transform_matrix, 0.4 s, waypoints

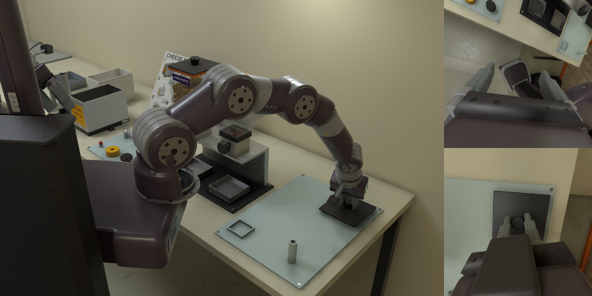R 411 -634 37, 38 -16 -91, -39 -92 0, 29. L 368 189 338, 17 -40 -90, -49 -83 27, 94. Base. Camera -637 -394 792, 87 11 -49, 12 -99 -2
right matrix: 0.836 -0.392 0.383 0.411 -0.358 -0.920 -0.160 -0.634 0.415 -0.003 -0.910 0.037; gripper: 0.029
left matrix: 0.853 -0.491 0.174 0.368 -0.396 -0.828 -0.398 0.189 0.340 0.270 -0.901 0.338; gripper: 0.094
base: 0.000 0.000 0.000

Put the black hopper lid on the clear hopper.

right matrix: 0.836 -0.393 0.382 0.413 -0.358 -0.920 -0.160 -0.617 0.415 -0.003 -0.910 0.181; gripper: 0.000
left matrix: 0.853 -0.492 0.175 0.368 -0.395 -0.828 -0.399 0.189 0.341 0.271 -0.900 0.338
